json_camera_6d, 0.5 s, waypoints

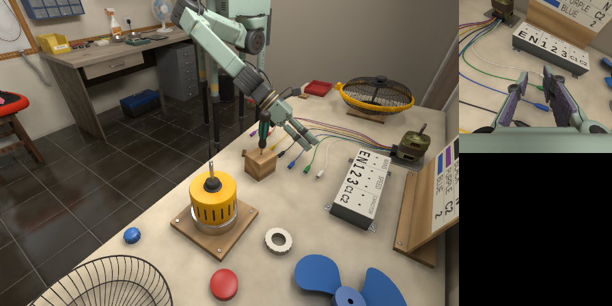R 231 -38 674, 72 70 2, -31 34 -89, 28. Base. Camera 463, -1 -79 -61
{"arm": {"position": [0.231, -0.038, 0.674], "rotation": [0.624, -0.628, -0.465, -0.315, 0.342, -0.885], "gripper": 0.028}, "base": [0.000, 0.000, 0.000]}

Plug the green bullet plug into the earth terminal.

{"arm": {"position": [0.235, -0.016, 0.675], "rotation": [0.781, -0.593, 0.195, 0.400, 0.235, -0.886], "gripper": 0.028}, "base": [0.000, 0.000, 0.000]}
